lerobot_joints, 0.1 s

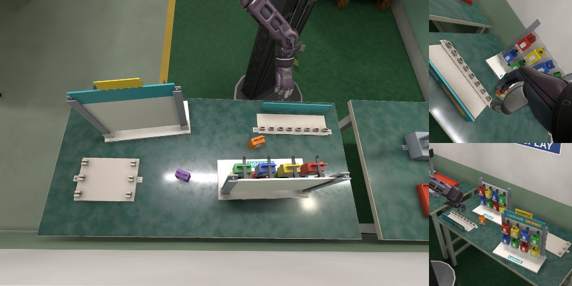R joints -66 61 10 127 -9 -46 85, 221 -374 188, -2 -5 -100, 93 -38 0, 24, tips 13 21 104, 20 57 105, 5 57 105, -8 34 55, -18 33 50. Torso joints 824. Base. Camera 438 -897 920, -25 23 -94, 59 80 4
{"j1.pos": -65.9, "j2.pos": 60.8, "j3.pos": 9.9, "j4.pos": 126.6, "j5.pos": -9.2, "j6.pos": -45.7, "j7.pos": 84.7, "grip.pos": 30, "thumb_x.pos": 12.5, "thumb_y.pos": 20.8, "thumb_z.pos": 104.4, "index_x.pos": 20.2, "index_y.pos": 57.3, "index_z.pos": 105.0, "middle_x.pos": 5.2, "middle_y.pos": 57.4, "middle_z.pos": 105.1, "ring_x.pos": -8.2, "ring_y.pos": 33.6, "ring_z.pos": 55.4, "little_x.pos": -18.1, "little_y.pos": 32.8, "little_z.pos": 50.2, "t1.pos": 824.4, "forward.pos": 0.0, "left.pos": 0.0, "turn_left.pos": 0.0}

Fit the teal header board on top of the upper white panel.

{"j1.pos": -62.3, "j2.pos": 54.3, "j3.pos": 6.7, "j4.pos": 130.3, "j5.pos": 0.0, "j6.pos": -50.0, "j7.pos": 75.5, "grip.pos": 30, "thumb_x.pos": 12.6, "thumb_y.pos": 20.6, "thumb_z.pos": 104.5, "index_x.pos": 20.2, "index_y.pos": 57.5, "index_z.pos": 105.0, "middle_x.pos": 5.2, "middle_y.pos": 57.5, "middle_z.pos": 105.2, "ring_x.pos": -8.3, "ring_y.pos": 33.7, "ring_z.pos": 55.9, "little_x.pos": -18.0, "little_y.pos": 32.9, "little_z.pos": 50.3, "t1.pos": 823.1, "forward.pos": 0.0, "left.pos": 0.1, "turn_left.pos": 0.0}
